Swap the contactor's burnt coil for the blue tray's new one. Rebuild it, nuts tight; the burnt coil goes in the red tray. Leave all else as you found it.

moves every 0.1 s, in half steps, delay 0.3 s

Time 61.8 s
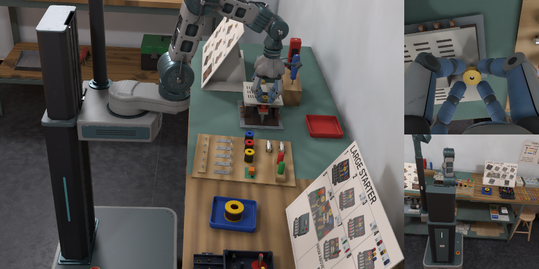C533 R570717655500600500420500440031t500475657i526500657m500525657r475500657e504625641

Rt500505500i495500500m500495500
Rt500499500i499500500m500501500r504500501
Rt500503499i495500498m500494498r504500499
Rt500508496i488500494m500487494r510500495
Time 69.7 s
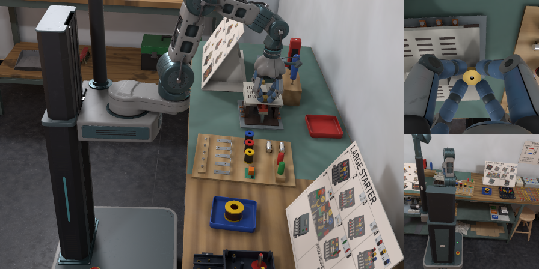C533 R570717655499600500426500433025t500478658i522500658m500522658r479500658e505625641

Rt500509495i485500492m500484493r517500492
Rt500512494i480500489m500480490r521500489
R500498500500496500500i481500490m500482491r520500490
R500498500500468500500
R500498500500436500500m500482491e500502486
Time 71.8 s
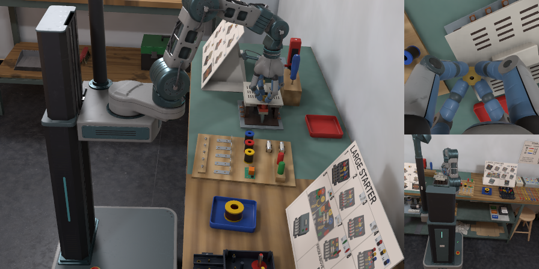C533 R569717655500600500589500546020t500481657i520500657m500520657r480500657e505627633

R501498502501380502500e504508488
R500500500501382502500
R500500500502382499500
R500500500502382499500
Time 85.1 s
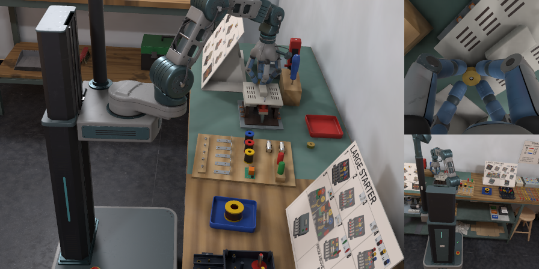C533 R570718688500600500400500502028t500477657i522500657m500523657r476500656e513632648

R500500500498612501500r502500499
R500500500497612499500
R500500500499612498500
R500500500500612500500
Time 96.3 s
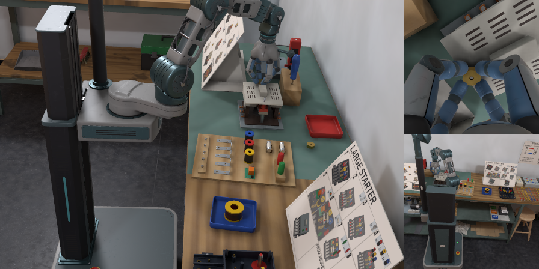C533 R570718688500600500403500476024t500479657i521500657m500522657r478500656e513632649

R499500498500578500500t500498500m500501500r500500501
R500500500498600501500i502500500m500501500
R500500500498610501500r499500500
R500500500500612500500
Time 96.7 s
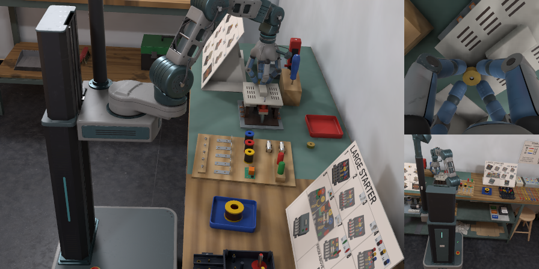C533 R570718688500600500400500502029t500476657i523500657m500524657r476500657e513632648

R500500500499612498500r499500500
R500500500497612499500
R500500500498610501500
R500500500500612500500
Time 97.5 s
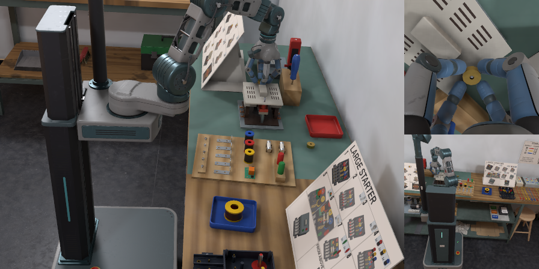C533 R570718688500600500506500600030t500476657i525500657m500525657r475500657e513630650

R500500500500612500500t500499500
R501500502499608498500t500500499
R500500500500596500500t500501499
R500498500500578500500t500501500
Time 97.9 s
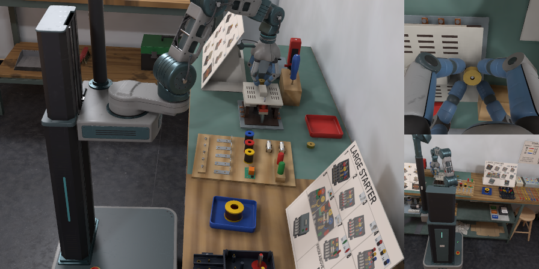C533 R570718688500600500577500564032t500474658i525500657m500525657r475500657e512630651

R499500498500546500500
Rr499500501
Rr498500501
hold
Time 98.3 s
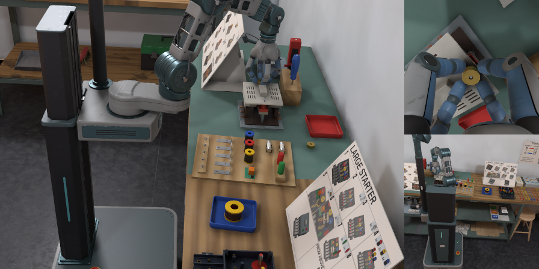C533 R570718688500600500600500506031t500475657i525500657m500525657r476500657e512629653

R500500500r497500501
Rt500505500i496500500m500495500r503500501
hold
Rt500505500m500495500r504500500
Rt500499500m500500499r501500500
Rt500504498i494500498m500493497r507500497
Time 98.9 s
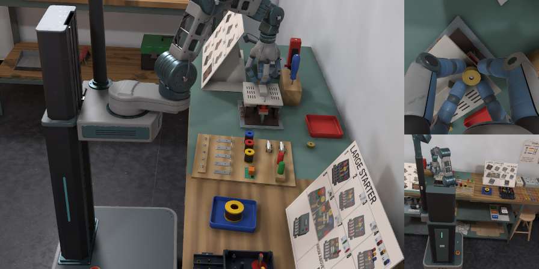C533 R570718688500600500600500503029t500476657i524500657m500524657r476500657e512629653

Rt500509495i487500494m500486493r514500493
Rt500513494i483500491m500481491r519500490
hold
R500498500500484500500t500511495
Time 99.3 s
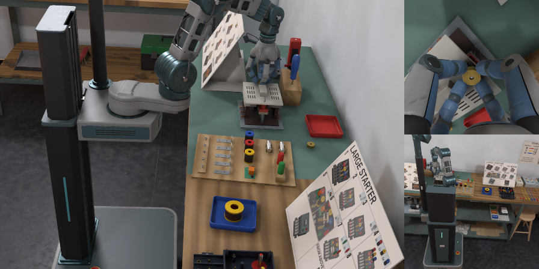C533 R570718688500600500600500503024t500478657i522500657m500521657r479500658e512629653

R500498500500456500500
R500498500500426500500
R500498500500404500500
R500498500501394502500
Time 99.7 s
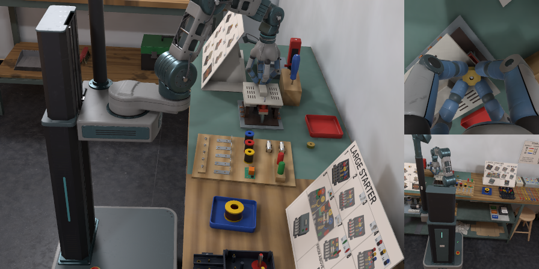C533 R570718688500600500599500512021t500480657i520500656m500520657r480500657e512629653

R500498500501390502500
R500498500502388499500
R500498500502386499500
R500498500500388500500
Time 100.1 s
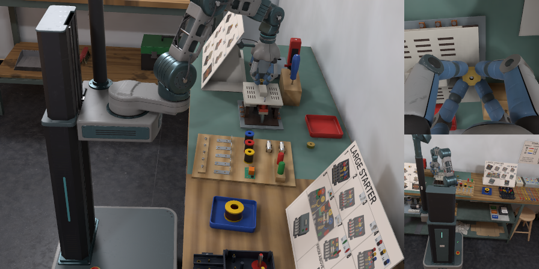C533 R570718688499600500569500573021t500480657i521500656m500520657r480500657e512629652

R500498500500388500500
R500498500500388500500
R500498500501388502500
R500498500501388502500
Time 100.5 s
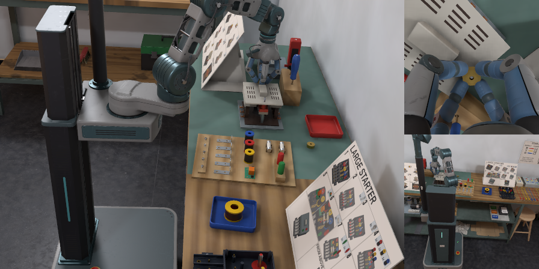C533 R570718688500600500494500600021t500480657i521500656m500520657r480500657e512630651

R500498500502388499500
R499498498502388499500
R500498500500388500500e502510492
R502498499500396500500
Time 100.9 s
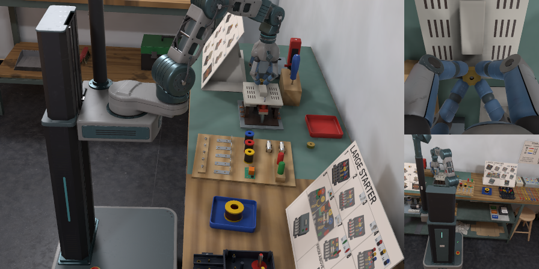C533 R570718688499600500423499564021t500480657i521500656m500520657r480500657e513631650

R502498499502412499500
R500498500502438499500
R502498499500470500500
hold
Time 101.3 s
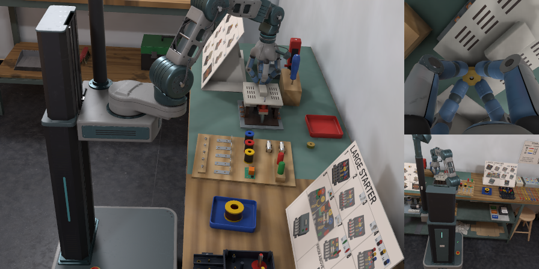C533 R570718688500600500400500492021t500480657i520500656m500520657r480500657e513633648

hold
R500498500500504500500t500508496i488500494m500487493r512500494
R500498500500508500500t500503499i496500498m500495498r504500498
R502498499500510500500t500499500i501500500m500501500r499500500
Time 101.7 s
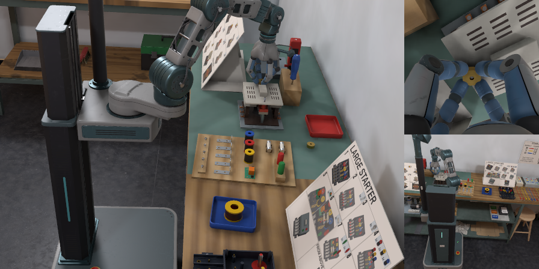C533 R570718688500600500404500472021t500480657i520500656m500520657r480500657e513633648

R500498500500512500500t500497500i503500500m500503500r497500500
R500500500500528500500
R499500498500550500500
R500500500500578500500i499500500
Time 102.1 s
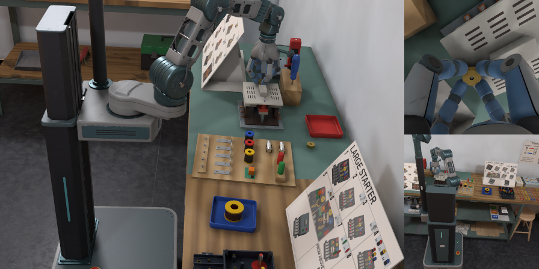C533 R570718688500600500403500477025t500478657i522500657m500522657r478500657e513633648

R500500500500600500500i499500500
R500500500498610501500i500500501m500501500r499500500
R500500500498612501500t500499500i501500500
R498500501498612501500i502500500m500501500
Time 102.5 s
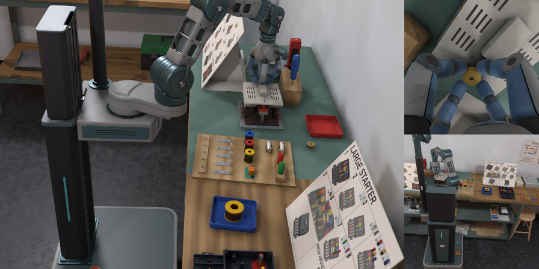C533 R570718688500600500402500520028t500477657i523500657m500524657r476500657e513632648

R499500498499612498500r499500500
R500500500499612498500
R500500500498612501500t500499501i501500501
R500500500498612501500
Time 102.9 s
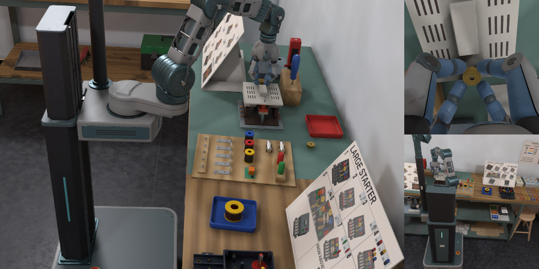C533 R570718688499600500447499585030t500476657i524500657m500525657r476500657e513631649

R500500500500610500500m500501500e500500500
R499500498500612500500
R501500497500612500500
R501500502498612501500
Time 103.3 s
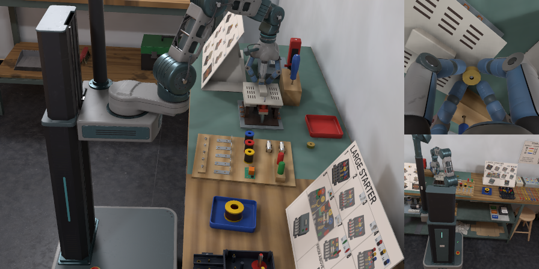C533 R570718688500600500526500597030t500475657i526500658m500525657r475500657e512630651

R499500503498608501500
R500500500500596500500
R499498498499578498500
R499498498500546500500
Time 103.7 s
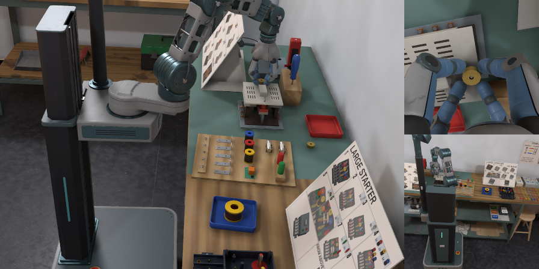C533 R570718688499600500588501548032t500475658i526500658m500526657r475500657e512630652

R500500500500516500500r499500501
hold
hold
Rt500505500i494500500m500496501r504500501
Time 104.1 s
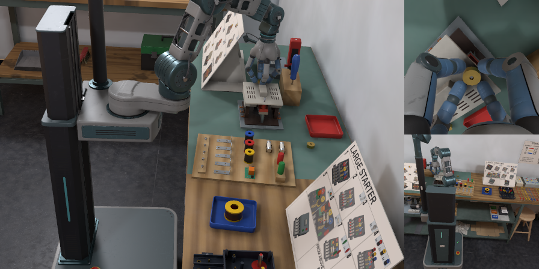C533 R570717688500600500600500503032t500475658i526500658m500526657r476500657e512629653

Rm500496500
Rt500506500i494500500m500495500r505500500
Rt500500499i499500499m500494499r501500499
Rt500504498i495500497m500496498r506500497
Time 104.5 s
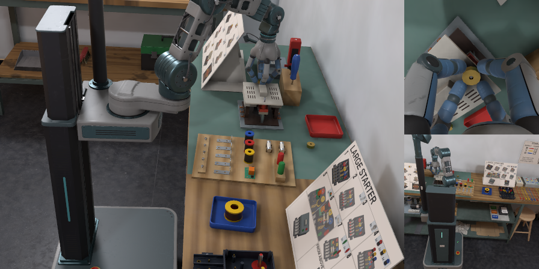C533 R570717688500600500600500503028t500477658i523500658m500524658r477500658e512629653

Rt500508496i488500494m500490495r513500494
Rt500513494i482500491m500485492r519500491
R500500500t500514493i480500490m500483491r520500490
R500500500500496500500t500513494
R500500500500470500500i481500491
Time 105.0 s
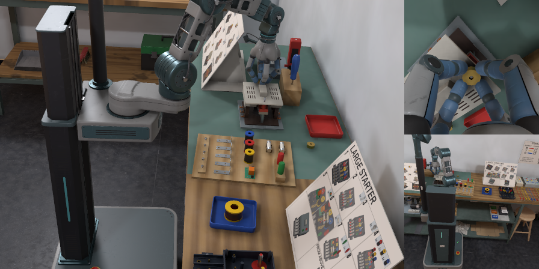C533 R570718688500600500600500503023t500479657i521500657m500521657r479500658e512629653

R500500500500440500500
R500500500500414500500
R500500500500398500500
R500498500501390502500
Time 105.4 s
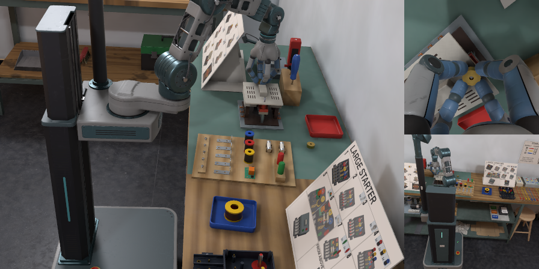C533 R570718688500600500598500518022t500479657i520500657m500521657r479500657e512629653

R502498499501388502500
R500500500502388499500
R500500500502388499500
R500500500500388500500
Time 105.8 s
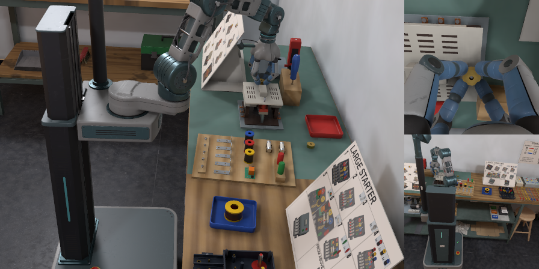C533 R570718688499600500561500579022t500479657i520500657m500521657r479500657e512629652

R500500500500388500500
R500498500501388502500
R500500500501388502500
R500500500502388499500
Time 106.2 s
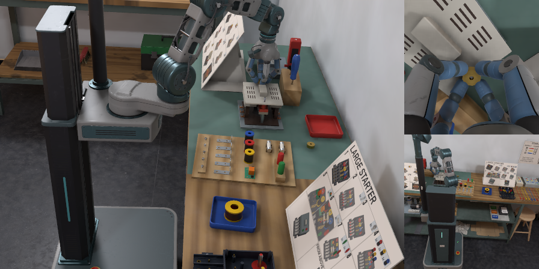C533 R570718688500600500484500599022t500480657i520500657m500521657r479500657e512630650

R500500500502388499500
R500500500500388500500e502510492
R500500500500390500500
R500500500503402501500
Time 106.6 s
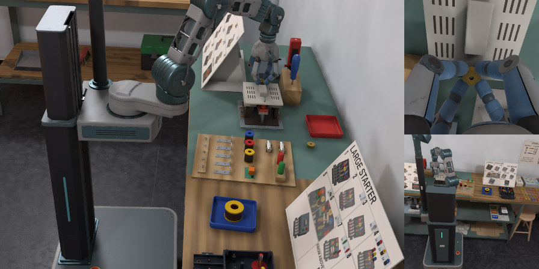C533 R570718688500600500417500556022t500480657i520500657m500521657r479500657e513631649

R500500500501422502500
R500500500500454500500
hold
hold
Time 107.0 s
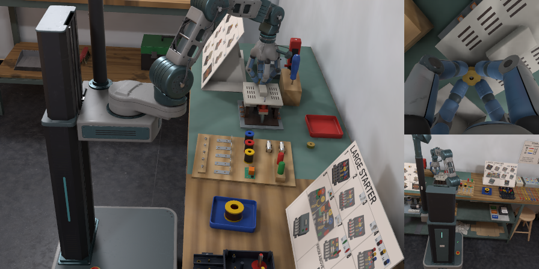C533 R570718688499600500401499485022t500480657i520500657m500521657r479500657e513633648

hold
R500500500500504500500t500506498i490500496m500491496r510500496
R500500500500506500500t500499500i501500500m500499500r499500500
R500500500500508500500t500498500i502500500m500502500r498500500
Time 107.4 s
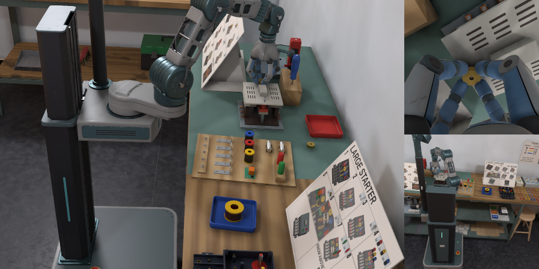C533 R570718688500600500404500472022t500480657i520500657m500521657r479500657e513633648

R500500500500512500500t500497500i503500500m500503500r497500500
R500500500500528500500
R500500500500550500500
R500500500500578500500t500499500i502500500m500501500r498500500
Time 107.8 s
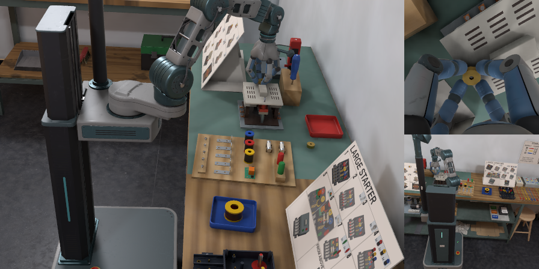C533 R570717688500600500403500477026t500477657i522500658m500522657r477500658e513633648

R500500500500600500500
R500500500498610501500
R500500500498612501500
R500500500498612501500m500501500
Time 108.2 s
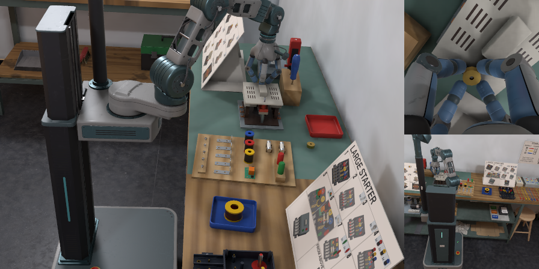C533 R570718688500600500402500520030t500476657i524500658m500524657r475500658e513632648

R500498500499612498500t500499500
R500498500499610498500
R500500500500610500500
R502500499498612501500e503500501
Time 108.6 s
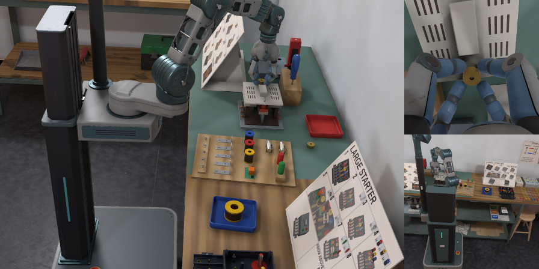C533 R570717688499600500448500585030t500475657i525500658m500525657r474500658e513631649

R499500498498612501500
R499500498500612500500
R498500501500612500500
R501500502500612500500
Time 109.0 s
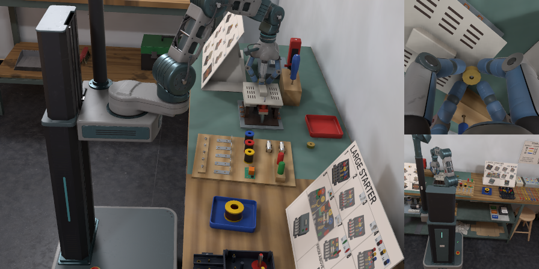C533 R570717688500600500526500597031t500475657i525500658m500525657r474500658e513630650

R500500500500610500500
R500500500498596501500
R500500500498578501500
R500500500500546500500
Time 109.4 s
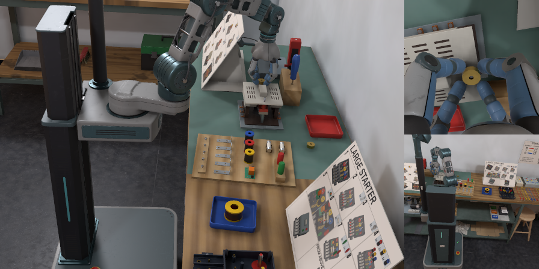C533 R570717688500600500588500548032t500475657i525500658m500525657r474500658e512629651

hold
hold
Rr499500500
hold
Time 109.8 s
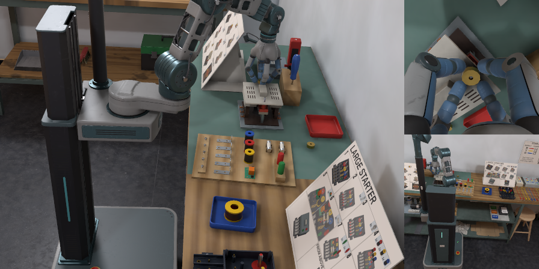C533 R570717688500600500600500503032t500475657i525500658m500525657r475500657e512629653

Rt500505500i494500500m500496500r505500500
Rr504500500
Rt500505500i494500500m500495500r505500500
Rt500505500m500495500r502500500
Rt500501500i498500499m500499500r501500500
Rt500505498i491500496m500493497r508500497
